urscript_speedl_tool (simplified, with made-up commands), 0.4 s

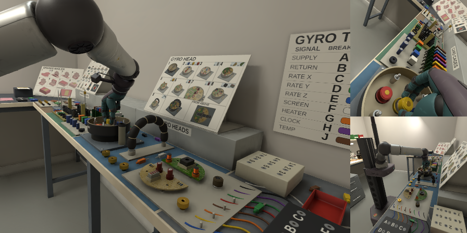R -252 199 765, 0 100 0, -68 0 73, 18, tips 15 29 124, 23 62 125, 7 63 125, -10 43 56, -22 42 51. Base. Camera 1081, 1 21 98, 100 -7 0

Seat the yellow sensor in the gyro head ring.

speedl(in_tool([0.004, 0.002, 0.017, 0.00, 0.00, 0.00]), a=5)
rq_move(247)
set_thumb([0.000, 0.000, 0.000])
set_index([0.000, 0.000, 0.000])
set_middle([0.000, 0.000, 0.000])
set_ring([0.000, 0.000, 0.000])
set_little([0.000, 0.000, 0.000])
set_base([0.000, 0.000, 0.000])
